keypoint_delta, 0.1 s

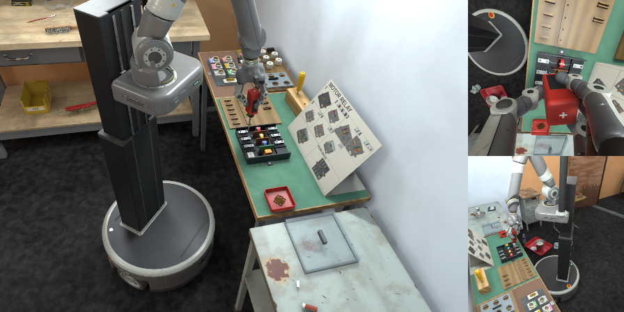R 134 849 1136, 9 100 3, 93 -9 36, 36, tips 0 -14 178, 30 25 182, 0 45 182, -30 19 179. Base. Camera 1081, 6 72 69, 100 -9 0

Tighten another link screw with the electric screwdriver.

R503501482516499507489501492t500520492i500497499m500469494r500486496 B500500500
